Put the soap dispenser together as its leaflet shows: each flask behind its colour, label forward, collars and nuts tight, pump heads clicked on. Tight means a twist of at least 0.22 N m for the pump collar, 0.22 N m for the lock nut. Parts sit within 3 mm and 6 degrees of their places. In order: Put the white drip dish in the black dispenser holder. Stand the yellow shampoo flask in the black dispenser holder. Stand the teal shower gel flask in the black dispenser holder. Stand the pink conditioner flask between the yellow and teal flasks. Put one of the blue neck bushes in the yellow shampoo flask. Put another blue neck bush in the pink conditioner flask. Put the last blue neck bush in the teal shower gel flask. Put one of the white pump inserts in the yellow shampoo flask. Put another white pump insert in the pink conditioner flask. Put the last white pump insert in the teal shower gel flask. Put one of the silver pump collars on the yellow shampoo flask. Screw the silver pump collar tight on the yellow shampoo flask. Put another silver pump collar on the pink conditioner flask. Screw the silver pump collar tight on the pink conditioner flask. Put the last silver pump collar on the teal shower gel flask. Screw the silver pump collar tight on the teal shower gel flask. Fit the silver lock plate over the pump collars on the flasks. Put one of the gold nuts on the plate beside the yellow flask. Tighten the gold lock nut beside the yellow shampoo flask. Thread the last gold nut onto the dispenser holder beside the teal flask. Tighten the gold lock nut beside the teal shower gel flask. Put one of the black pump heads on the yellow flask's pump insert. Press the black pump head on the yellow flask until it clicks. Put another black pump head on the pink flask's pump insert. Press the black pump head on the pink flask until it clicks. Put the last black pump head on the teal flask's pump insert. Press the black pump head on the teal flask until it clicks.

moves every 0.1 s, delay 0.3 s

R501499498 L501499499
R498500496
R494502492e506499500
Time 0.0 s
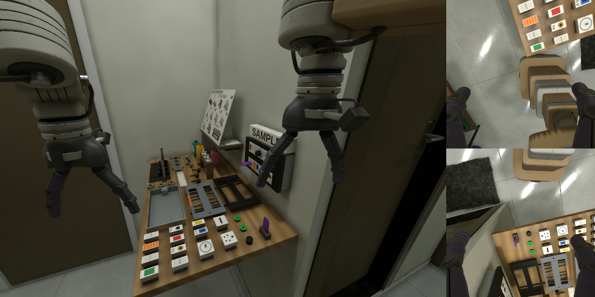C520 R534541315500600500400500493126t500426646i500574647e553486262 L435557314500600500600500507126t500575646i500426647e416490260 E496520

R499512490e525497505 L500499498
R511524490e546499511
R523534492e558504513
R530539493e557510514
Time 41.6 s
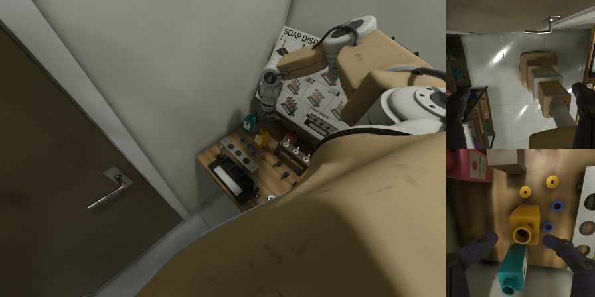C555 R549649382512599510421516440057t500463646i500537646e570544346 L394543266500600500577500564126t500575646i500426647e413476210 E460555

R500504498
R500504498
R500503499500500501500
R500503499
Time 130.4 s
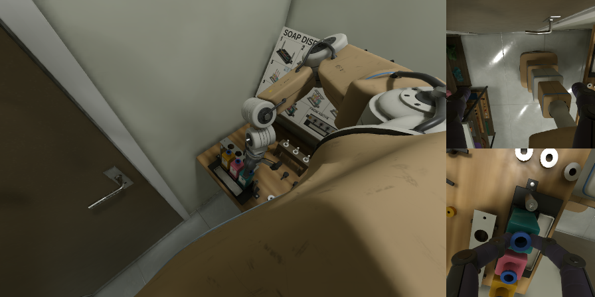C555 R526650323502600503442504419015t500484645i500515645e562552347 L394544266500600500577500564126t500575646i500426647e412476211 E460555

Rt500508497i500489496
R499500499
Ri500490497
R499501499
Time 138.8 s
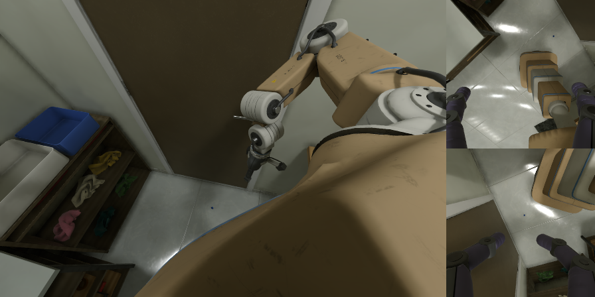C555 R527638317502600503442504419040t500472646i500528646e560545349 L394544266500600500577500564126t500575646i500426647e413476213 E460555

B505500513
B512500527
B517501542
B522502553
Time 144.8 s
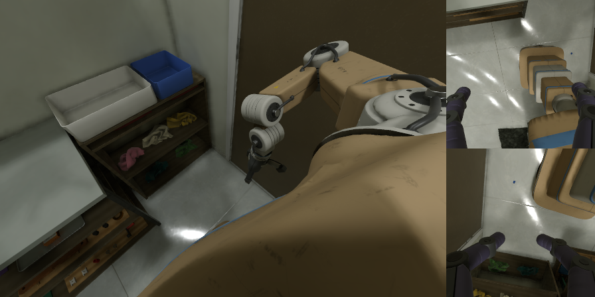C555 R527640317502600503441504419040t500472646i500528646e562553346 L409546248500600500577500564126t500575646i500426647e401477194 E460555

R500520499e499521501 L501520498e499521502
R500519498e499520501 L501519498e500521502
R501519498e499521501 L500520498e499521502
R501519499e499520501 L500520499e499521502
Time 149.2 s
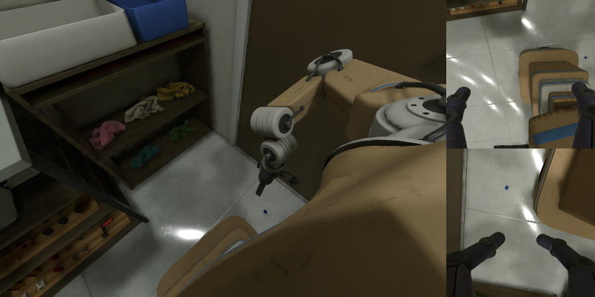C555 R537642305506600498442502419040t500472646i500528646e566556342 L416546240501600500577500564126t500575646i500426647e403478186 E460555

R503523496498500498500e499525502 L500520499500500500500e497521504
R503523496498500498500e498525502 L500520499e497521504
R503521496e498524502 L499521500499500499500e496522506
R503521496499500499500e498524502 L499523501498500499500e495523508
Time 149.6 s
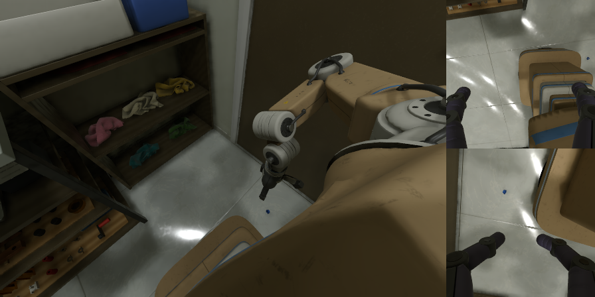C555 R540643302509600495442501419040t500472646i500528646e567558341 L418545238501600499577500564126t500575646i500426647e403478184 E460555

R503522496498500498500e498524502 L498524502498500499500e495523509
R503521496498500498500e498524502 L498524502498500498500e495523509
R503521496498500498500e499524502 L498525502498500498500e493524509
R503522495498500498500e499524502 L498526502498500498500e492524510
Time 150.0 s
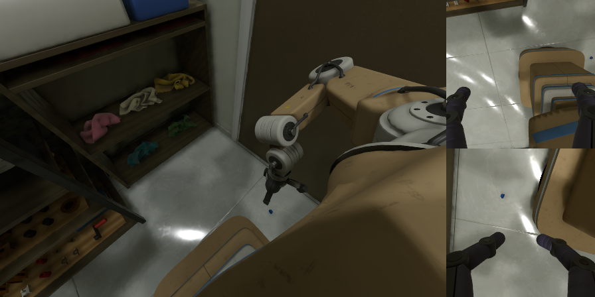C555 R543644298511599493442501419040t500472646i500528646e568559340 L419546236502600497577500564126t500575646i500426647e403478184 E460555

R504521495498500498500e499524502 L498525502498500498500e493524509
R503520495498500499500e499523502 L498523502498500498500e494523509
R503520495498500499500e498523502 L498524502e494524509
R504521495498500498500e498524502 L497526502498500499500e493524510
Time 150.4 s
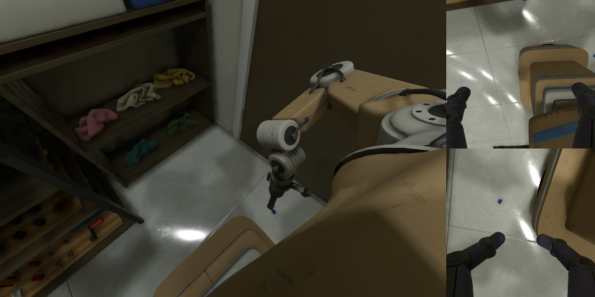C555 R546645294514598489442499419040t500472646i500528646e569561338 L420549235505600494577500564126t500575646i500426647e402479185 E460555

R504522495498500498500e498525502 L497526502498500498500e493525511
R504522495498500498500e499525502 L498526503498500498500e493525511
R504520495498500498500e499524502 L498525502498500498500e494524510
R504520495498500498500e499524502 L498526502497500498500e493525511
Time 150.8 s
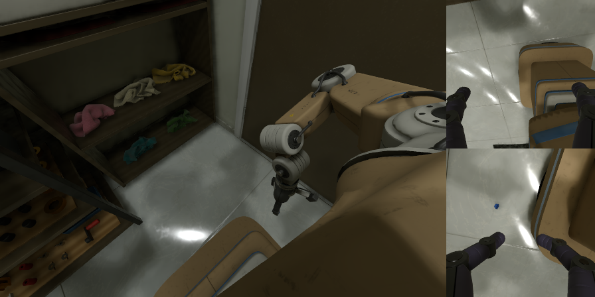C555 R550646289517598486442498419040t500472646i500528646e571562337 L421551234507599491577500564126t500575646i500426647e402480186 E460555

R504518495498500498500e498523503 L498522502498500498500e494523510
R504515495498500498500e497522504 L499519501498500498500e496522508
R502510497e497516503 L499513500e498516505
R501505499e498508502 L500507500e499509504
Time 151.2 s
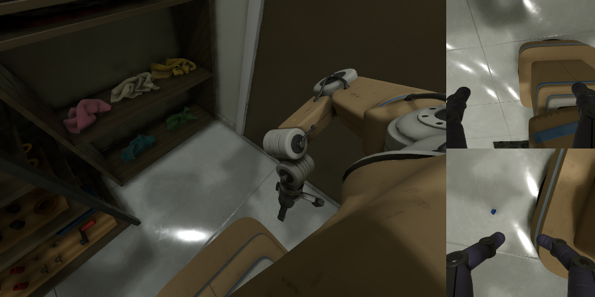C555 R555646284520596482442497419040t500472646i500528646e572565335 L422553232511599487577500564126t500575646i500426647e401483188 E460555

hold
hold
L500500499
hold
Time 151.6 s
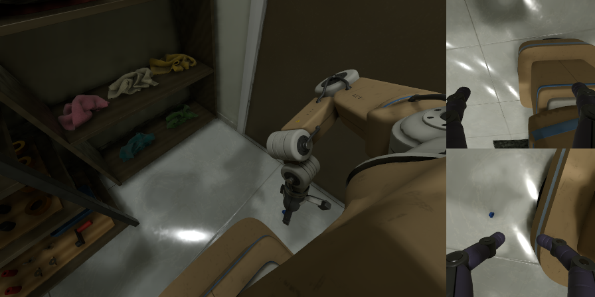C555 R557644282520596481442497419040t500472646i500528646e573565334 L423552231511598486577500564126t500575646i500426647e401482187 E460555

hold
R506506504500494500500t500502500i500498500e504498500
R512514509500488500500t500506499i500493499e508496499
R516520512500484500500t500503500i500497500e510497499
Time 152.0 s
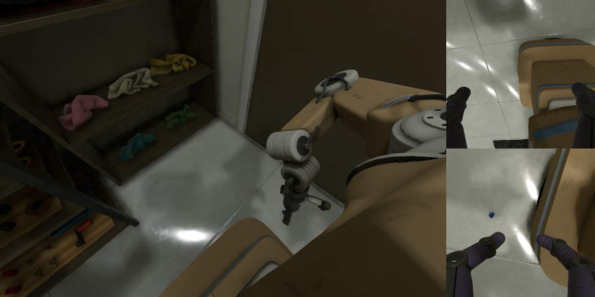C555 R557644282521596481442497419040t500472646i500528646e572565334 L423552231511598486577500564126t500575646i500426647e401483187 E460555

R519525514501482500500t500499500i500500501e511500497
R519530514501481500500
R518532514501481500500t500498500i500502500
R518535514501481500500
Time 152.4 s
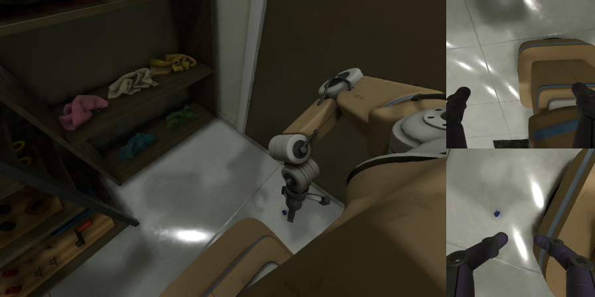C555 R563653287525596487461497408033t500475646i500525646e576564333 L423552231512598486577500564126t500575646i500426647e401483187 E460555

R518536512501481501500
R517537511501480501500
R515538510501480501500
R512538509501480501500
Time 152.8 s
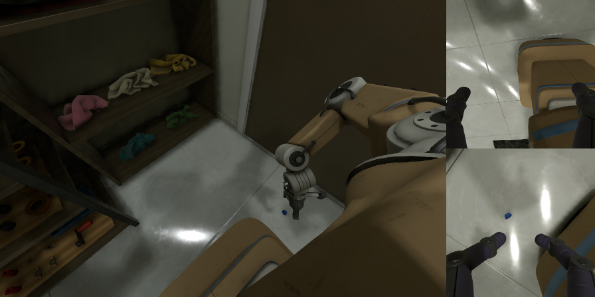C555 R570667293528596494485498401037t500473646i500526646e580568330 L423552231512598486577500564126t500575646i500426647e401483187 E460555

R511538507501480501500
R508537505501481501500
R506535504501481501500
R504528502501484501500e493518488
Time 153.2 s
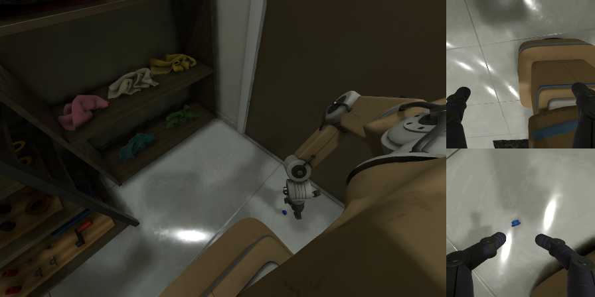C555 R577687298528596504518499402037t500473646i500527646e581576325 L423552231512598486577500564126t500575646i500426647e401483187 E460555

R502520500501487500500e495515489
R500510500500493500500
R500502499500498501500
R500499500
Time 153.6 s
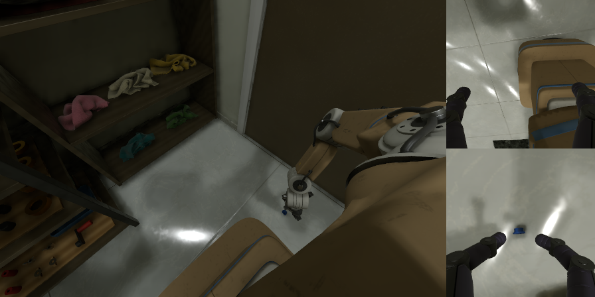C555 R579699299526596511539499408037t500473646i500527646e578583321 L423552231512598486577500564126t500575646i500426647e401483187 E460555

hold
R500500500
R500506500501499499500
R500513500501497499500
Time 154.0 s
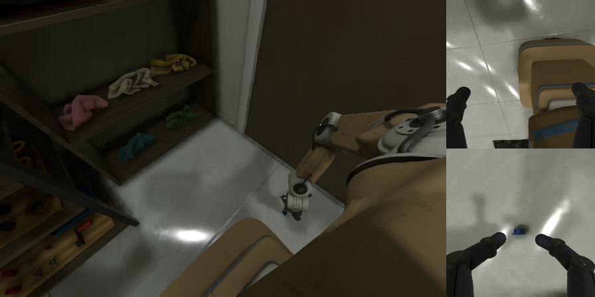C555 R579701299525596512543500410037t500473646i500527646e577585320 L423552231511598486577500564126t500575646i500426647e401483187 E460555

R501517500501496499500
R501517500501497498500
R500515501501498498500
R500513500500498499500
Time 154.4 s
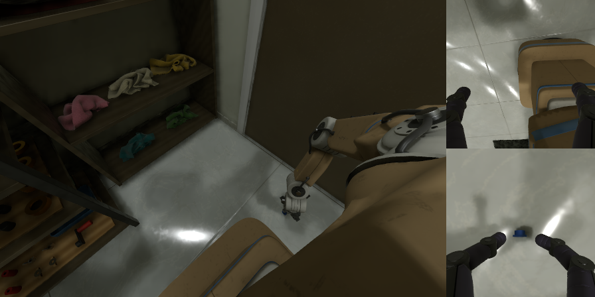C555 R579706299526596514546500411037t500473646i500527646e574589317 L423552231512598486577500564126t500575646i500426647e401483187 E460555

R500510501
R500508500
R500508500
R500508499
